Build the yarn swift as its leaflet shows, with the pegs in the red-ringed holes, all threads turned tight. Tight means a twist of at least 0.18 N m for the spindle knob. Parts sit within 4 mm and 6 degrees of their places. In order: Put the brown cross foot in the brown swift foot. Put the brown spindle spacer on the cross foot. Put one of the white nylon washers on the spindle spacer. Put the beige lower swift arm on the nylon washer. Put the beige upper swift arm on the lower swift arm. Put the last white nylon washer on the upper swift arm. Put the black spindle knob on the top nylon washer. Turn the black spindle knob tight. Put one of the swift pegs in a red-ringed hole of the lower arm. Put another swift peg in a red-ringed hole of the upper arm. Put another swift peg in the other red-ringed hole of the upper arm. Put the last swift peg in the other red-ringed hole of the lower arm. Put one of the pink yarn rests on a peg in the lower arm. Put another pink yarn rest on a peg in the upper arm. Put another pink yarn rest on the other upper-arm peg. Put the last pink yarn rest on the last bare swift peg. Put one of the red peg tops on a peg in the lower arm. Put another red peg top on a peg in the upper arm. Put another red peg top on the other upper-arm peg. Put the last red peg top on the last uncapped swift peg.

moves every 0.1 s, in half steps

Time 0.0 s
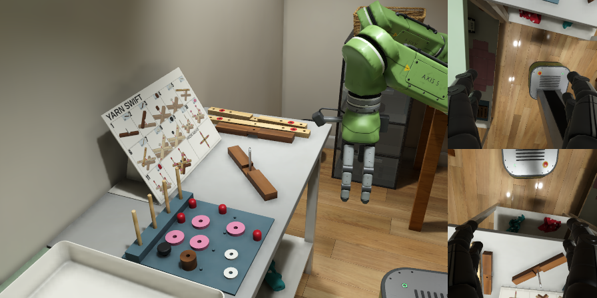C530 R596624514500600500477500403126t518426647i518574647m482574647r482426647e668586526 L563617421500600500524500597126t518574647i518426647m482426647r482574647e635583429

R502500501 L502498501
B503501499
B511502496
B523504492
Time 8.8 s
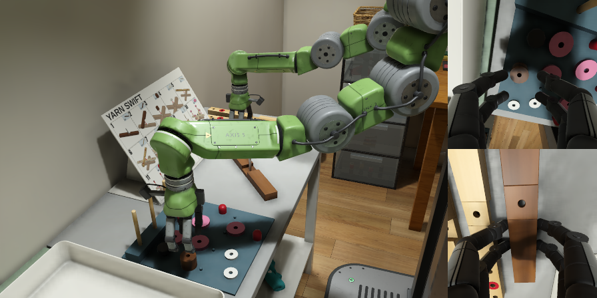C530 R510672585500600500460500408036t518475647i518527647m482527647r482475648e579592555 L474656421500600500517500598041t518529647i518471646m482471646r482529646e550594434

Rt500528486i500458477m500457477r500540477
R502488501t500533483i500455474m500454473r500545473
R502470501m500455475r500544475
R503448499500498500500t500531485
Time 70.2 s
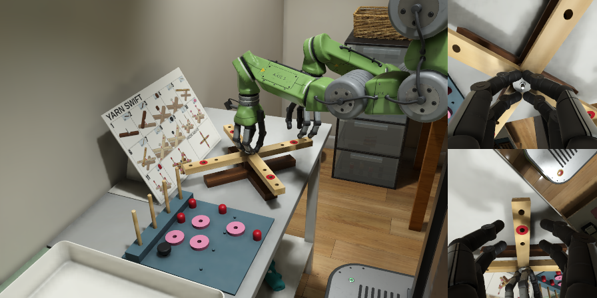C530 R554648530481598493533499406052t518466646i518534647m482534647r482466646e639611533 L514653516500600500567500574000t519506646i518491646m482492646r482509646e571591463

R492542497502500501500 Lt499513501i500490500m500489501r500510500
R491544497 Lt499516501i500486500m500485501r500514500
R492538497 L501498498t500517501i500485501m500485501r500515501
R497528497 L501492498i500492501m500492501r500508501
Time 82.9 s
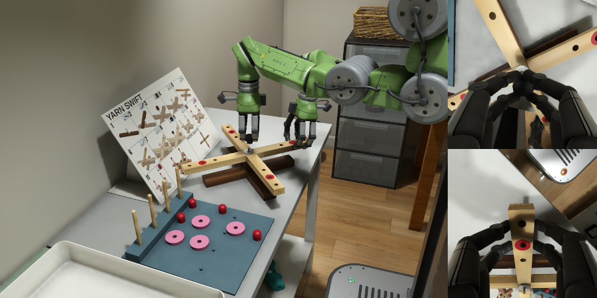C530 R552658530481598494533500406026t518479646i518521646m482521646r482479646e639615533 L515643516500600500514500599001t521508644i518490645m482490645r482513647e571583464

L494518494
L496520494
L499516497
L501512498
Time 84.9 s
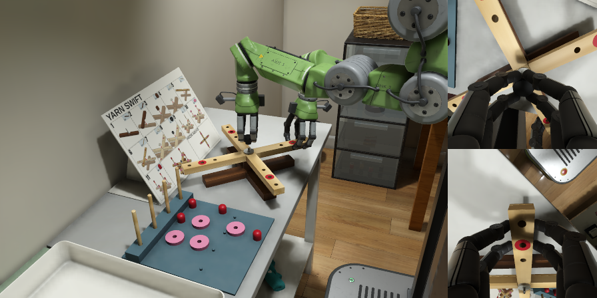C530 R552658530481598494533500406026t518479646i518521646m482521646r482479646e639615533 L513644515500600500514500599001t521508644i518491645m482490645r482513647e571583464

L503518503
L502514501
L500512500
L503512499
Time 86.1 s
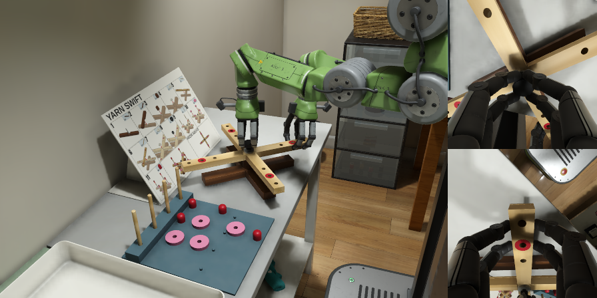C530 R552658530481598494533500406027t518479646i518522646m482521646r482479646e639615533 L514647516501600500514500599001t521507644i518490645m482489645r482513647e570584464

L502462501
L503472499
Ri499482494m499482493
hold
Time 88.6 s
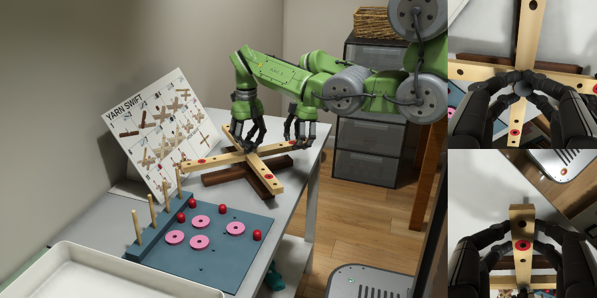C530 R552658529481598494533500406027t518479646i518522646m482521646r482479646e639615533 L513649516500600500591500542001t521508644i518490645m482490645r482513647e570589464

L502500501500606500500
L502500501500606500500
L504500501502606501500
L504500499502608501500
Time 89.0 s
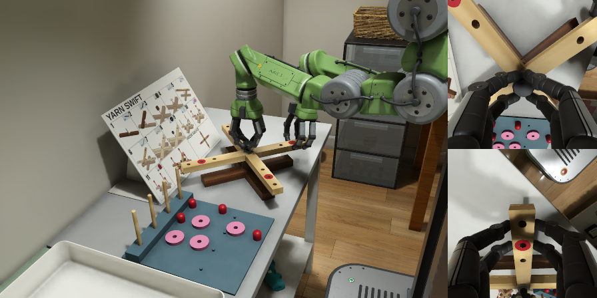C530 R552658529481598494533500406027t518479646i518522646m482521646r482479646e639615533 L513649516500600499590500457001t521508644i518490645m482490645r482513647e570592465

L504500499503608499500
L504500501503606499500
L504500501503606499500
L504500499503606499500
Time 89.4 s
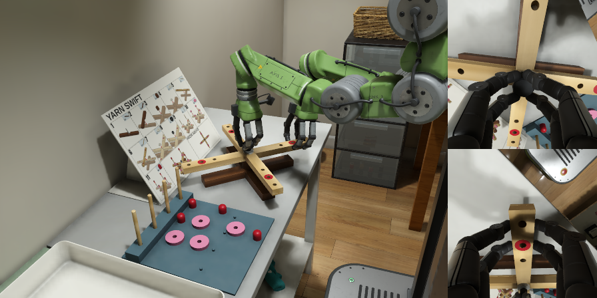C530 R552658529481598494533500406027t518479646i518522646m482521646r482479646e639615533 L513649517500600499543500410001t521507644i518490645m482490645r482513647e570595465

L504500499501606498500
L506500500500606500500
L506498500500606500500
L504500499501608498500
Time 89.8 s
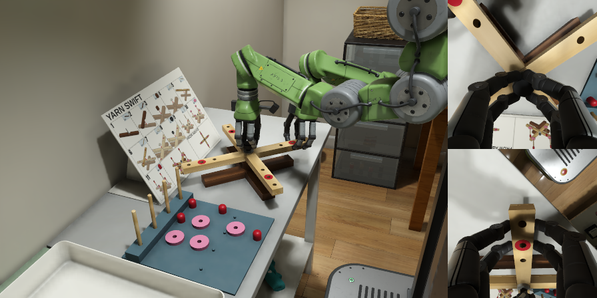C530 R552658529481598494533500406027t518479646i518522646m482521646r482479646e639615533 L514649517499600499457499410001t521508644i518490645m482490645r482513647e570598465

L504500499501606498500
L504500499501606498500
L503500499501606498500
L503500499501608498500
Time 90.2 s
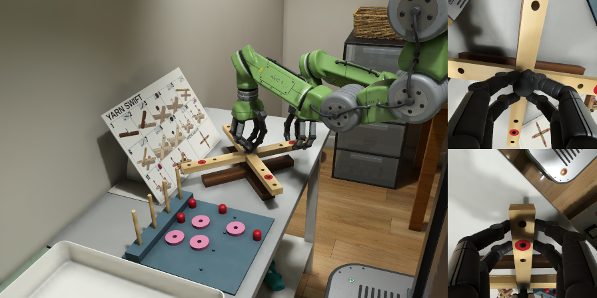C530 R552658529481598494533500406027t518479646i518522646m482521646r482479646e639615533 L514649516500600500406500466001t521508644i518490645m482490645r482513647e570601465

L503500499500606500500
L504500499500606500500
L503500499498608499500
L502500501498608499500
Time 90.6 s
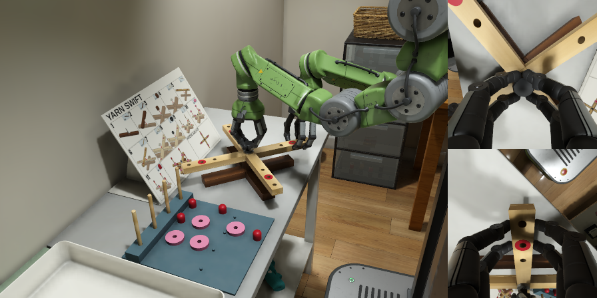C530 R552658529481598494533500406027t518479646i518522646m482521646r482479646e639615533 L514649516500600500410500543001t521508644i518490645m482490645r482513647e569603465

L502500501500606500500
L502500501500606500500
L500500500500606500500
L500500500500600500500
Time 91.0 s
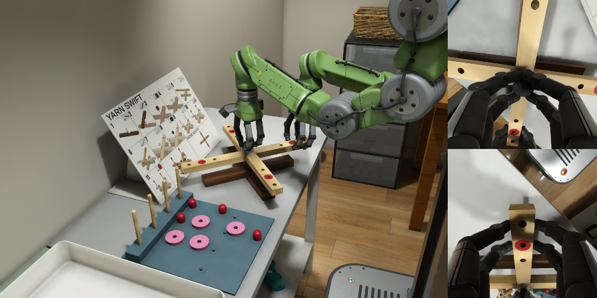C530 R552658529481598494533500406027t518479646i518522646m482521646r482479646e639615533 L514649516500600500466500594001t521507644i518490645m482490645r482513647e569606465

L502500501500562500500
L502500501499522502500
L502500501499504502500
hold
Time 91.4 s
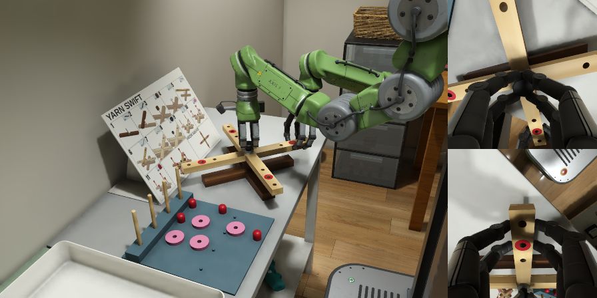C530 R552658529481598494533500406027t518479646i518522646m482521646r482479646e639615533 L513649516500600500494500600001t521507644i518490645m482490645r482513647e568606466

hold
L502500501500496500500t498494497m500515493
L502500501500494500500t498498499i500510495m500509496r500486493
L502500501500492500500t498507502i500498500m500498500r500498498
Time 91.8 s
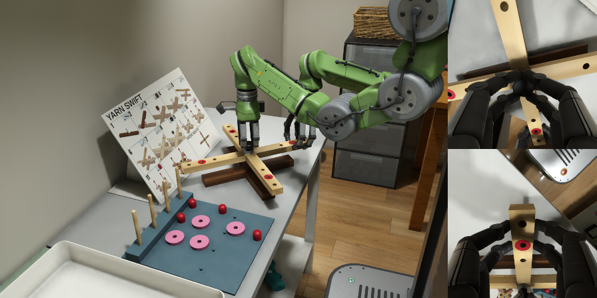C530 R552658529481598494533500406027t518479646i518522646m482521646r482479646e639615533 L513649516500600500493500600001t521508644i518490645m482489645r482513647e568606466

L502500501500486500500t498513503i500490502m500491502r500507500
L502500501500468500500t498514503i500489502m500490502r500508501
Rt501512496i499482494m499482494r499517494 L503500499499450502500t498513502i500488501m500489501r500509500
Ri499482494m499482494r499517494 L503498499499426502500t499505500i500492500m500495500r500505500
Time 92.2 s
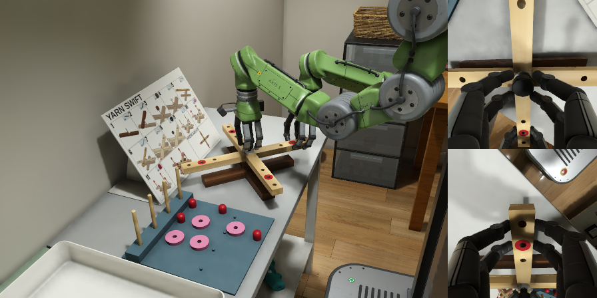C530 R552658529481598494533500406027t518479646i518522646m482522646r482479646e639615533 L514650516500600500465500594028t519523647i518479647m482479647r482521647e569606466

Ri499482494m499482494r499517494 L503498499500404500500t499500500i500498500m500499500r500502500
L503498499500396500500t500498500i500501500
L501498498500394500500r500499500
L500498500500394500500
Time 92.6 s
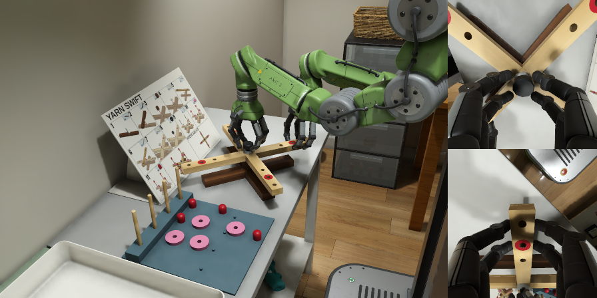C530 R552658529481598494533500406027t519479646i518522646m482522646r482479646e639615533 L513649516500600500410500544027t518521647i518478647m482479647r482522647e569603465

L502500501500394500500i500501500
L503500499500394500500
L503498499500394500500
L501500498500394500500
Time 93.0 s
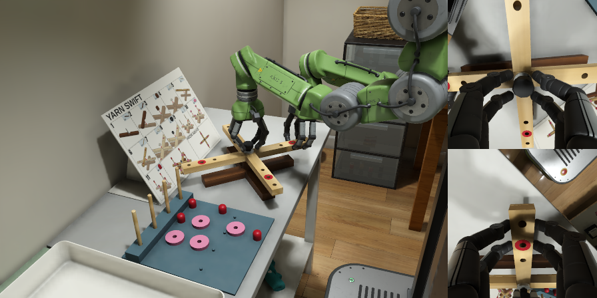C530 R552658529481598494533500406027t519479646i518522646m482522646r482479646e639615533 L514649516500600500405500468026t518521647i518479647m482479647r482521647e570599465

L502500501500394500500e500492500
L503500499500396500500
L503498499500396500500
L501498498500394500500
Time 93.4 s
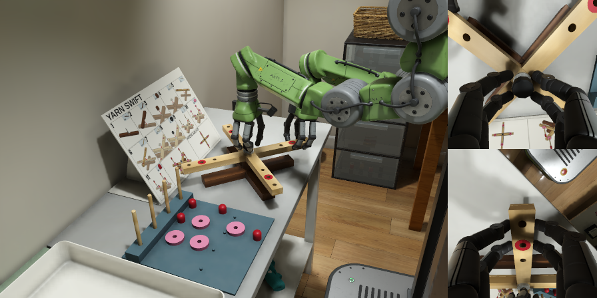C530 R552658529481598494533500406027t519479646i518522646m482522646r482479646e639615533 L514650516500600500455500411026t518521647i518479647m482479647r482521647e570597464

L500498500500394500500
L503500499500394500500
L503500499500394500500
L503498499500394500500
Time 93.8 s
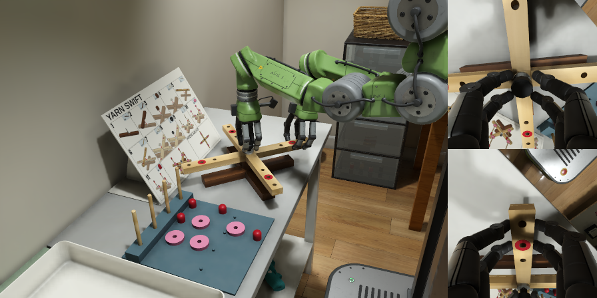C530 R552658529481598494533500406027t519479646i518522646m482522646r482479646e639615533 L513650516500600500531500405026t518521647i518479647m482479647r482521647e570593464

L503498499500394500500
L502500501500396500500e500490500
L502500501500396500500
L500498500500394500500
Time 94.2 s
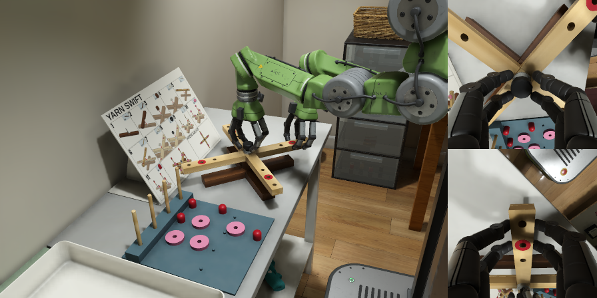C530 R552658529481598494533500406027t519479646i518522646m482522646r482479646e639615533 L514650516500600500589500454026t518521647i518479647m482479647r482521647e570590464

L501498498500394500500
L503498499500394500500
L503500499500394500500
L503500499499394502500e500492500
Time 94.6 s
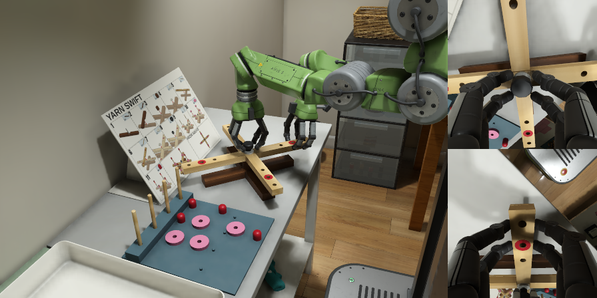C530 R552658529481598494533500406027t519479646i518522646m482522646r482479646e639615533 L513650516501600500598499520026t518521647i518479647m482479647r482521647e570586464

L503500499499394502500
L503498499500394500500
Re500498500 L501498498500394500500e497498501
L500498500500396500500
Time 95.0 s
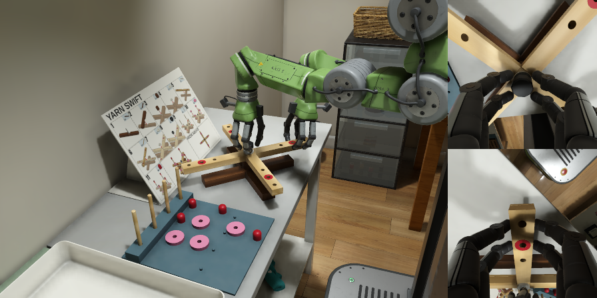C530 R552658529481598494533500406027t519479646i518522646m482522646r482479646e639615533 L513650516500600500547500588026t518521647i518479647m482479647r482521647e570585464

L502500501500402500500
L502498501500438500500
L503500499500476500500
hold
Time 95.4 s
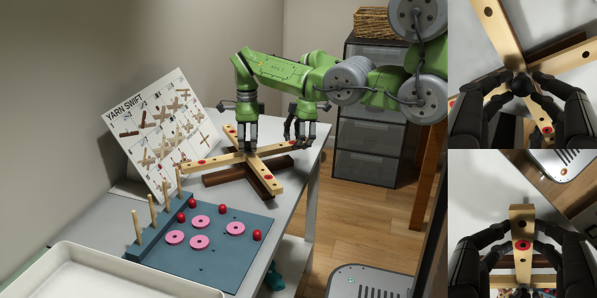C530 R552658529481598494533500406027t519479646i518522646m482522646r482479646e639615533 L513650516500600500511500599026t518521647i518479647m482479647r482521647e570583464

hold
Lt500497500i500503500m500503500r500497500
L503498499500504500500t500495500i500505500m500505500r500495500
Lt500495500i500505500m500505500
L503498499500506500500t500495500i500505500m500505500r500495500
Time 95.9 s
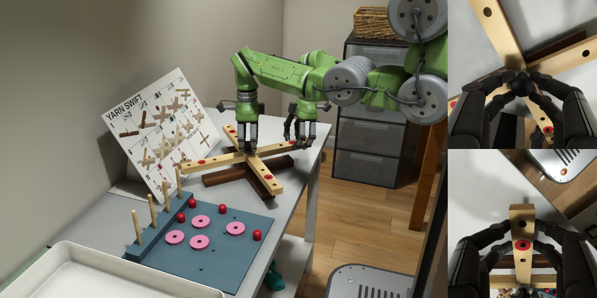C530 R552658529481598494533500406027t519479646i518522646m482522646r482479646e639615533 L514650516501600500513500599019t518517647i518482647m482483647r482517647e570583464

L501498498500508500500t500495500i500501500m500505500r500495500
L501500498500512500500t500500499m500505500r500495500
L503500499499528502500m500505500r500495500
L503500499499548502500t500495498i500506498m500504498r500496498
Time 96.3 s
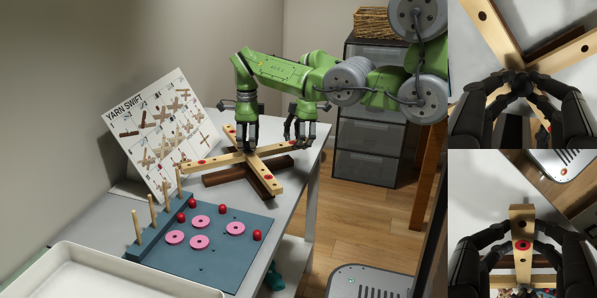C530 R552658529481598494533500406027t519479646i518522646m482522646r482479646e639615533 L513650516500600500525500597018t518516646i518483647m482487647r482514647e570584464

L503500499500574500500t500490497i500512496m500509496r500491496
Re500498500 L500500500500594500500t500488497i500516494m500511495r500488494e498520499
Rt500511496i500481493 L500500500500604500500t500489496i500517493m500512495r500488495
L502500501500606500500t499488495i500518492m500513494r500488494
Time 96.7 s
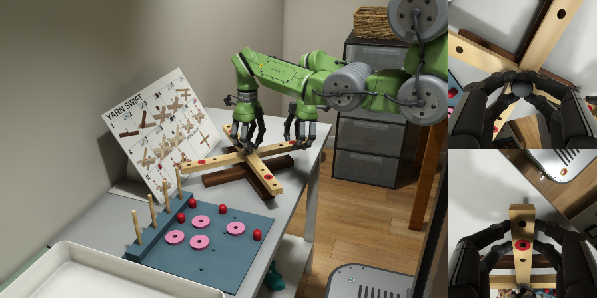C530 R552658529481598494533500406027t519479646i518522646m482521646r482479646e639615533 L513650516500600499577501563013t519513646i518484646m482490646r482510645e570587464

L502500501501606498500t499487495i500520491m500515493r500486494
L502500501501604498500i500521491m500516493
L502500501500604500500r500486494
L502500501500606500500m500515493
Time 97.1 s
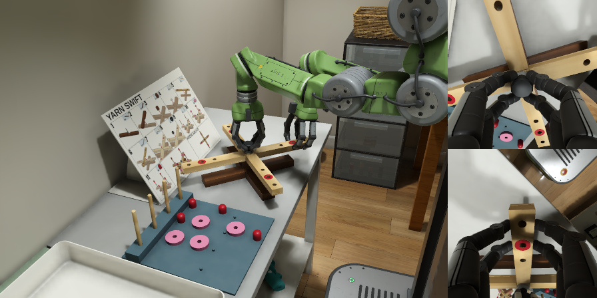C530 R552658529481598494533500406027t519479646i518522646m482521646r482479646e639615533 L513650516500600500600500492012t519513646i518485646m482490645r482509645e570590464

L502500501500606500500
L502500501500606500500
L504500501500606500500
L504500499500604500500
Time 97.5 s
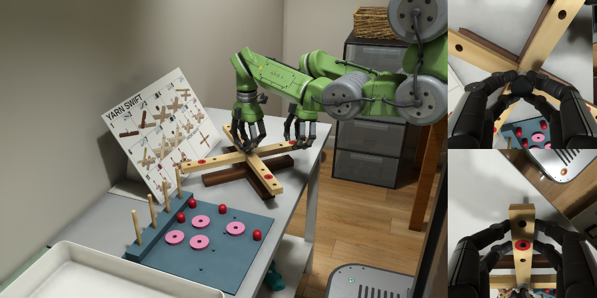C530 R552658529481598494533500406027t519479646i518522646m482521646r482479646e639615533 L513650516500600500565500424012t519513646i518485646m482490645r482509645e570593464

L504500499500604500500
L503502499500606500500
L504502499500606500500
L504500499500606500500
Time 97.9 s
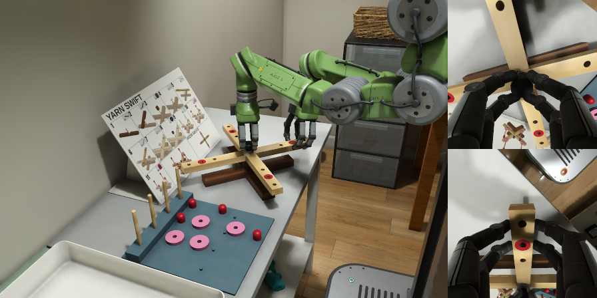C530 R552658530481598494533500406027t519479646i518522646m482521646r482479646e639615533 L513650516500600500494500400012t519513646i518485646m482490645r482509645e570595464

L505500498500606500500
L503502497500606500500
L503502497500606500500
L506500496500606500500
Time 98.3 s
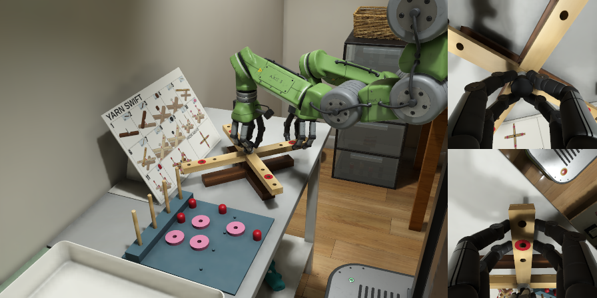C530 R552658530481598494533500406027t519479646i518522646m482521646r482479646e639615533 L513650517500600500425500433012t519513646i518485646m482490645r482509645e570598465

L506500496500606500500
L503500497500606500500
L503500497500604500500
L503500497500604500500
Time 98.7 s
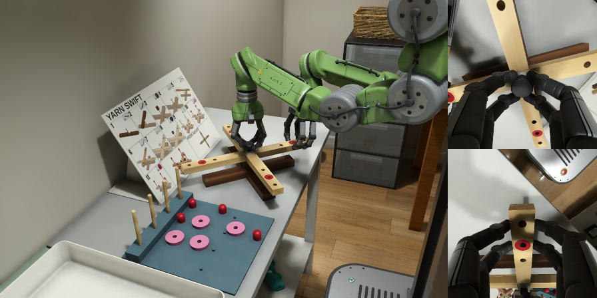C530 R552658529481598494533500406027t519479646i518522646m482521646r482479646e639615533 L514650516500600500400500504012t519513646i518485646m482490645r482509645e569601465

L501500498500606500500
L501500498500606500500
L501500498500606500500t499487494i501521491m501515493r501487494
L501500498502606501500
